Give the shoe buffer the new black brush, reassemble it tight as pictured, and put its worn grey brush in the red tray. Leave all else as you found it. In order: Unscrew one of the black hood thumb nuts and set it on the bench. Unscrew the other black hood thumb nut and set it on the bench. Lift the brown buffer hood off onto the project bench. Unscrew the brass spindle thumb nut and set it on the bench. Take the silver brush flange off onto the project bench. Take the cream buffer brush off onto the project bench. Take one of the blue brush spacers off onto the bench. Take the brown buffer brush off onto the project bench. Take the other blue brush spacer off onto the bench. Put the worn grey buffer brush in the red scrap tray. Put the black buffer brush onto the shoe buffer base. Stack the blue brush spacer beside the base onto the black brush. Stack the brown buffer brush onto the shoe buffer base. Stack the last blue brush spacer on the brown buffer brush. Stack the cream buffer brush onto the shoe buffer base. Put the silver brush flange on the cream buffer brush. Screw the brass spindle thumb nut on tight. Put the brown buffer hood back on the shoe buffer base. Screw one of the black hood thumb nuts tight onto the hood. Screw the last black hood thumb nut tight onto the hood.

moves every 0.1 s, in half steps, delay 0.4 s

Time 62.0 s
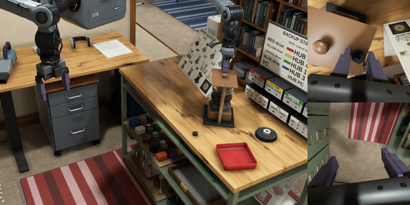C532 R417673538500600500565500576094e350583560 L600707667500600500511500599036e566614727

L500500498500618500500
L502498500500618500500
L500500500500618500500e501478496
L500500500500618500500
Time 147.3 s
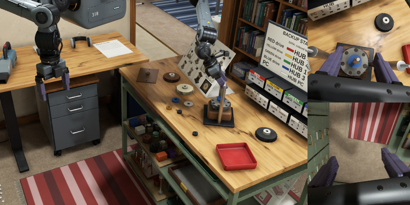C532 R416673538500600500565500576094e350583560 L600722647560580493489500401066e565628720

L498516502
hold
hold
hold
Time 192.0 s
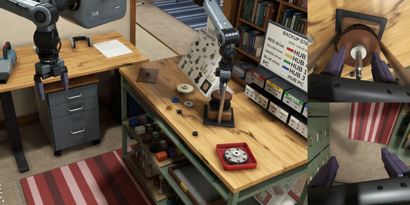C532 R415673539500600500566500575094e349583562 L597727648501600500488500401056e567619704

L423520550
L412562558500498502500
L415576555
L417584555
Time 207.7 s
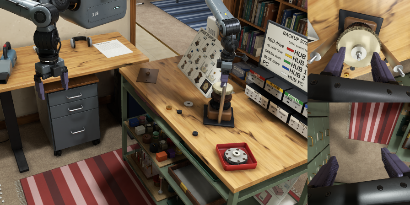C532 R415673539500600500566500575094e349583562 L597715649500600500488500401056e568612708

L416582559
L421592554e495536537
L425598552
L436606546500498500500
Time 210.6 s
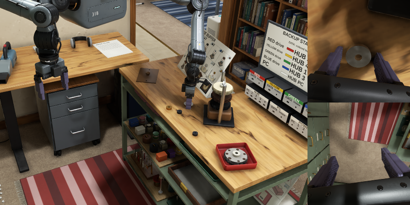C532 R415673539500600500566500575094e349583562 L559768675500600500489500401061e563638720

L500500500500500500490
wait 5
L500476500
L502450500
L510422497
L511402492e512442528
L518388485e512434525
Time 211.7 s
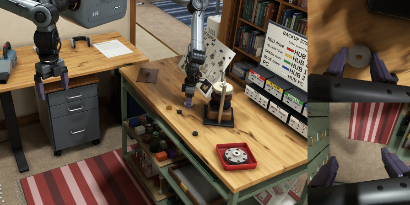C532 R415673539500600500566500575094e349583562 L559768675500600500489500401051e563638720

L527384480e509434521
L538388472
L550394466
L562406456
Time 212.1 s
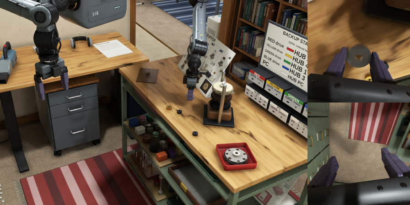C532 R415673539500600500566500575094e349583562 L560752674500600500489500401051e565629726

L573418449502502500500
L578424442
L580428442e506464447
L581438444500500500500e500470435
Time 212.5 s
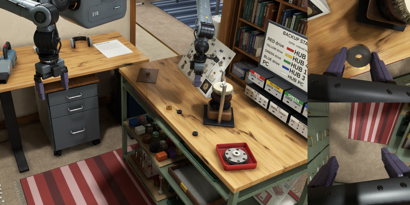C532 R415673539500600500566500575094e349583562 L569728668500600499489500401051e567616729

L577452446e498482432
L551492464e498500448
L526526482
L508530497
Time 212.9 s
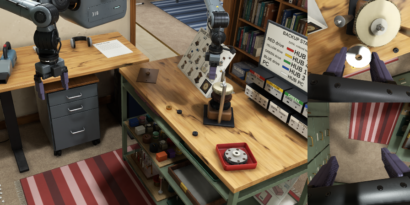C532 R415673539500600500566500575094e349583562 L585710657500600500488500401051e568608720

L500512500
hold
hold
hold
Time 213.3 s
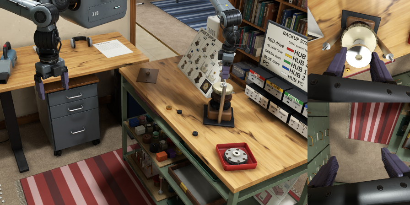C532 R415673539500600500566500575094e349583562 L597707648500600500488500401051e568607708

hold
L502512500
L502524500
L500528500
L500528500
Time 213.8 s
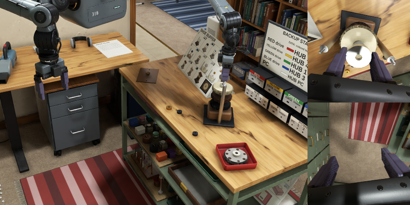C532 R415673539500600500566500575094e349583562 L597709648500600500488500401051e568608708

L500528500
L500524500
L500514500
hold
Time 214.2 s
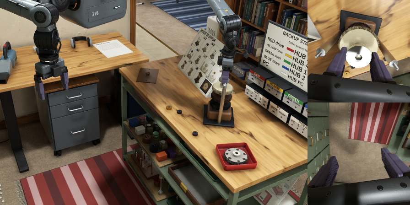C532 R415673539500600500566500575094e349583562 L598713648500600500488500401051e567611707

hold
L500500498500496500500
L502500498500492500500
L502500498500494500500
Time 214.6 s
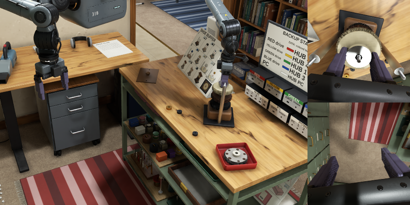C532 R415673539500600500566500575094e349583562 L598718648500600500488500401051e567613706

hold
hold
L500502500500500500521
hold
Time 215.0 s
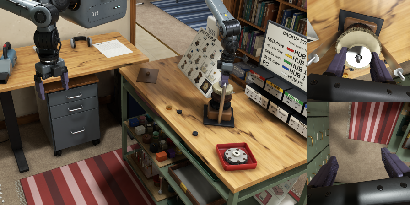C532 R415673539500600500566500575094e349583562 L598718648500600500491500400051e567614706

hold
hold
hold
L500500500
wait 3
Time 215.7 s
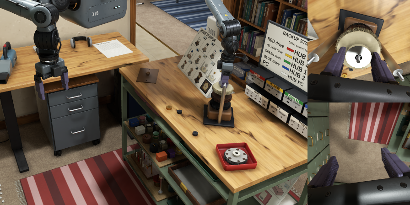C532 R415673539500600500566500575094e349583562 L598718648500600500492500400064e567614706

hold
L500500500500500500460
L500500500500500500460
L498500502500500500460
hold
L500500500
L502500498500500500460
L500500500500500500490
L500500500500500500490
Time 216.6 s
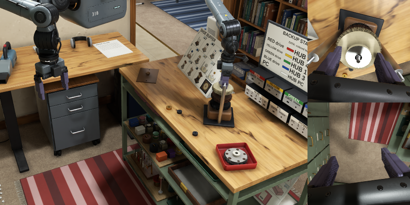C532 R415673539500600500566500575094e349583562 L597718648500600500492500400071e567614706

L500500500500500500490
hold
hold
hold
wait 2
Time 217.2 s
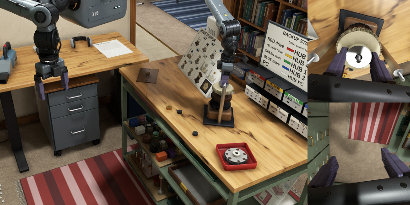C532 R415673539500600500566500575094e349583562 L597718648500600500492500400051e567614706

L500500500500494500500
L500500500500490500500
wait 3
L498500500500508500500
L498500500500516500500
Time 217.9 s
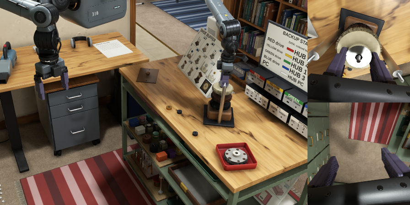C532 R415673539500600500566500575094e349583562 L597718648500600500496500400051e567614706

hold
L500500500500504500500
hold
hold
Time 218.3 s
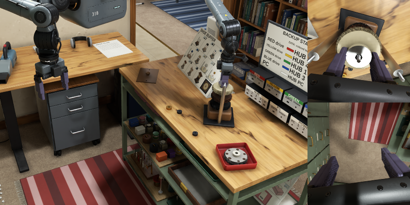C532 R415673539500600500566500575094e349583562 L597718648500600500492500400051e567614706

L500500500500488500500
L500500500500478500500
L502500500500484500500
hold
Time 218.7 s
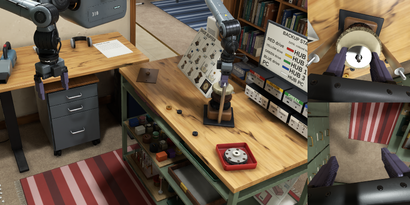C532 R415673539500600500566500575094e349583562 L597718648500600500489500401051e567614706

L500500500
hold
hold
hold
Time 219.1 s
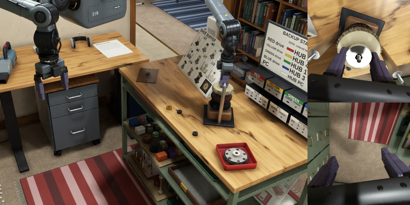C532 R415673539500600500566500575094e349583562 L597718648500600500500500400051e567614706

L500500500500508500500
L500500500500514500500
L500500500500510500500
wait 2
L500500500500508500500
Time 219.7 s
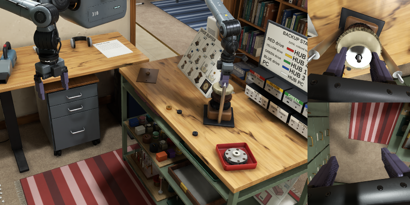C532 R415673539500600500566500575094e349583562 L597718648500600500497500400051e567614706

L500500500500514500500
L500500500500510500500
hold
hold
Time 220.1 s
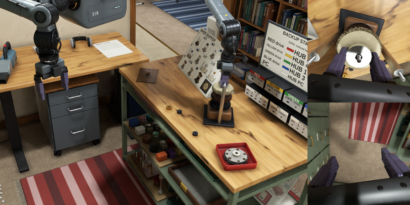C532 R415673539500600500566500575094e349583562 L597718648500600500493500400051e567614706

L500500500500500500521
hold
hold
hold
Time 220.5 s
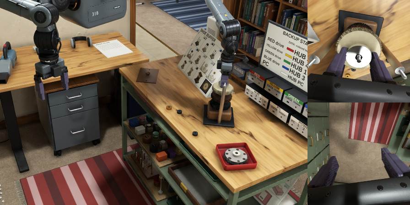C532 R415673539500600500566500575094e349583562 L597718648500600500486500401051e567614706

hold
hold
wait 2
L500472500500500500482
L494446501e504464516
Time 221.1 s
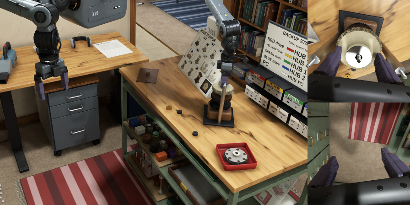C532 R415673539500600500566500575094e349583562 L597718648500600500486500401072e567614706

L467448507
L432472516
L410516521
L400560523500498500500
L392580524
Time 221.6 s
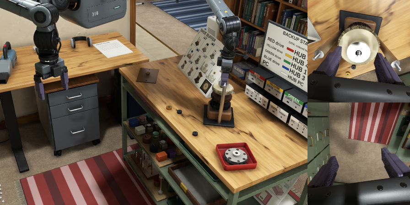C532 R415673539500600500566500575094e349583562 L597712648500600500486500401072e568610708

L394580524500498500500e499538506
L396580524
L394580524498498502500
L395580526
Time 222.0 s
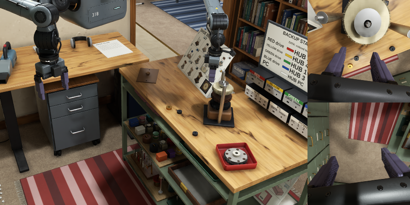C532 R415673539500600500566500575094e349583562 L579715653500600500486500401054e568611716

L397582525500498500500
L404584520
L418586516e481560470
L447578512e482550476
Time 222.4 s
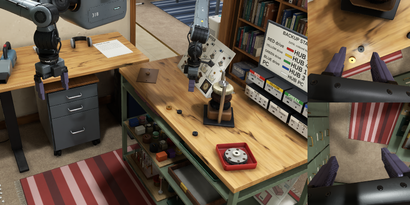C532 R415673539500600500566500575094e349583562 L555733658500600500488500401054e567621717

L477560506e485538484
L494534503
hold
L500500500
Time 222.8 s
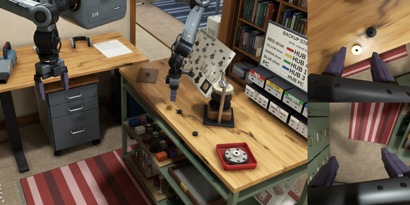C532 R415673539500600500566500575094e349583562 L534751662500600500489500401054e564634712

L500500500500498500500
hold
hold
L502518500
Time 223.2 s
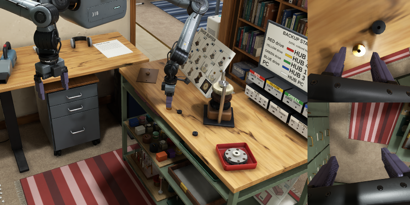C532 R415673539500600500566500575094e349583562 L531760663500600500489500401054e562640709

L502536500
L498536500
L498526498500500500460
L502514500500500500460
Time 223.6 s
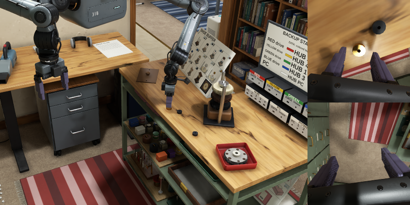C532 R415673539500600500566500575094e349583562 L531760663500600500490500401054e562640709

L500506500498500500460
hold
hold
L500500500500500500460
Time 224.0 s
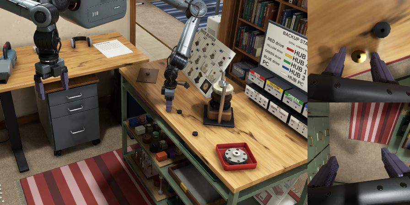C532 R415673539500600500566500575094e349583562 L531767663500600500490500401054e560644707

hold
hold
hold
hold
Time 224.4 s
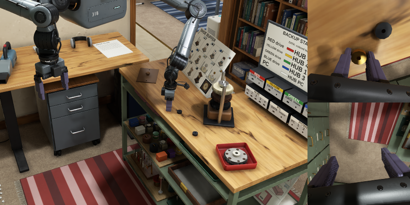C532 R415673539500600500566500575094e349583562 L531768663500600500490500401031e560645708

hold
L502472500500498500500
L508444499502490500500
L529424494502462500500e520456523
L547414489500432500500e519452534
L563418487500412500500e514460538
L568428484500402502500e509468533
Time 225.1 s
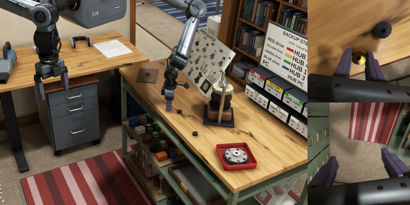C532 R415673539500600500566500575094e349583562 L531766663500600500490500400031e561643709

L570432483500400502500e508468525
L570432483502398500500
L570432483502398500500
L570434483500398500500
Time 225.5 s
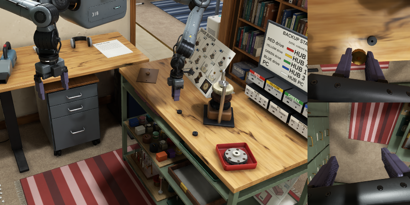C532 R415673539500600500566500575094e349583562 L541748661500600500535500406031e564634716

L572434483500398500500
L572434483500398500500e504476501
L572436483500398500500e505474493
L574438483500398500500e506462487
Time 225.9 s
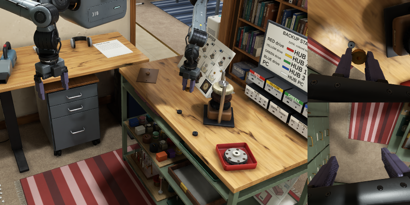C532 R415673539500600500566500575094e349583562 L556733657500600500591500458031e566628721

L577442485502398500500e506454475
L580442482502398500500e505448467
L580450480500398500500e504446461
L574462483500404500500e502464461
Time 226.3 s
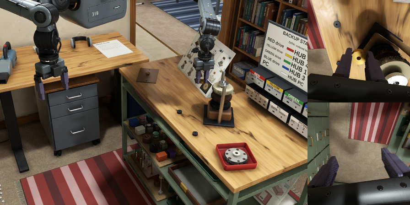C532 R415673539500600500566500575094e349583562 L572718654500600499594500534031e567623722

L555496488500432498500
L529530494500462498500
L510530499500484500500
hold
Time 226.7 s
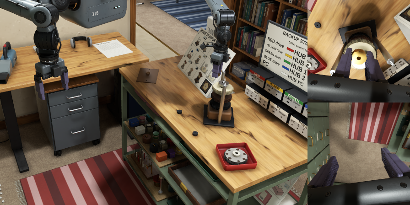C532 R415673539500600500566500575094e349583562 L590706650500600500542500591031e568612715

L502500500
hold
L500502500
L500510500500498500500
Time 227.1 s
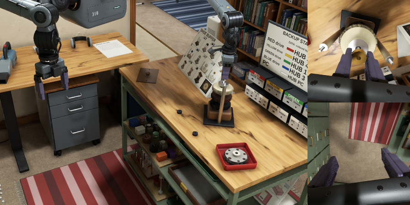C532 R415673539500600500566500575094e349583562 L597708649500600500508500600031e568613710

L498522500
L498526500
L500524500
L500516502
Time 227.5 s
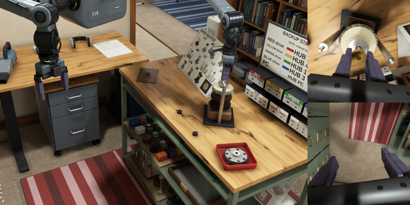C532 R415673539500600500566500575094e349583562 L598709649500600500508500600031e568613710

hold
hold
L500504502500550500500
L500504502500600498500e501480496
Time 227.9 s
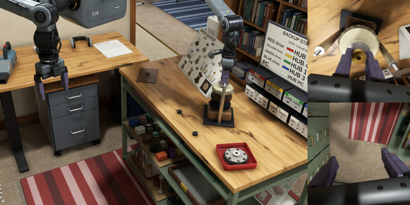C532 R415673539500600500566500575094e349583562 L597714648500600500507500600031e567616709

L500504502500618498500
L500504502500618500500
L500504502500618500500e501478490
L500504502500620500500
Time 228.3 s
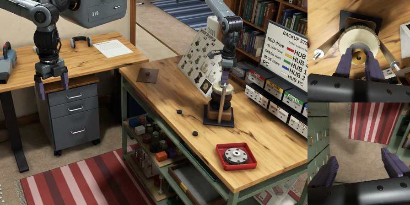C532 R415673539500600500566500575094e349583562 L597714648500600500522500598031e567616709

L500504502500620500500
L500504502500618500500e498474486
L502504502500618498500e499482492
L502504502500620498500e500500500
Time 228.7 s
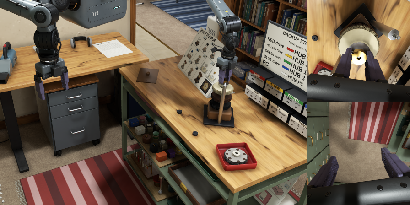C532 R415673539500600500566500575094e349583562 L597714648500600500590500544031e567611707

L502504502500620498500
L502504502500618498500e500502500
L502504502500618498500e500506502
L502504502500618498500e500504502
